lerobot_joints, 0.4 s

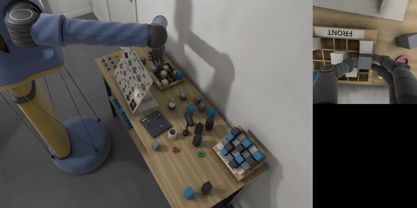R joints 83 20 -112 86 -65 -5 59, 782 -53 72, 0 1 -100, -11 99 1, 36, tips 0 -30 176, 15 29 178, -15 29 178. Torso joints 890. Base. Camera 246 -1257 1296, 24 56 -79, 92 -40 0
{"j1.pos": 82.9, "j2.pos": 20.4, "j3.pos": -112.0, "j4.pos": 85.7, "j5.pos": -64.8, "j6.pos": -5.2, "j7.pos": 59.3, "grip.pos": 24, "thumb_x.pos": 0.0, "thumb_y.pos": -29.7, "thumb_z.pos": 176.1, "index_x.pos": 15.2, "index_y.pos": 29.2, "index_z.pos": 177.9, "middle_x.pos": -15.2, "middle_y.pos": 28.6, "middle_z.pos": 178.0, "t1.pos": 890.3, "forward.pos": 0.0, "left.pos": 0.0, "turn_left.pos": 0.0}

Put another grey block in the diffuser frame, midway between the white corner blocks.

{"j1.pos": 83.2, "j2.pos": 20.5, "j3.pos": -111.7, "j4.pos": 86.1, "j5.pos": -65.3, "j6.pos": -5.1, "j7.pos": 59.7, "grip.pos": 31, "thumb_x.pos": 0.0, "thumb_y.pos": -36.7, "thumb_z.pos": 176.5, "index_x.pos": 15.2, "index_y.pos": 35.3, "index_z.pos": 177.9, "middle_x.pos": -15.2, "middle_y.pos": 35.4, "middle_z.pos": 178.1, "t1.pos": 890.5, "forward.pos": 0.0, "left.pos": -0.1, "turn_left.pos": 0.0}
